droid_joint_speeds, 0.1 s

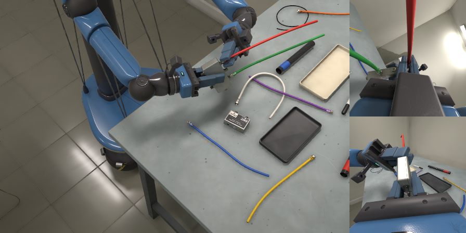R joints 15 3 78 90 -68 74, 562 -128 173, 60 80 -6, 80 -59 12, 24. L joints -15 17 60 107 -61 -57, 574 -108 224, 30 -94 14, -60 -7 80, 10. Torso joints 775. Base. Camera 876 -720 932, -35 44 -83, 79 61 -1

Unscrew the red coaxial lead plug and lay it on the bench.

[0.00, 0.01, -0.02, 0.00, 0.00, -0.01, 0.99, -0.13, -0.34, 1.00, -1.28, 0.72, 1.80, 1.00, 0.000, 0.000, 0.000, 0.00]
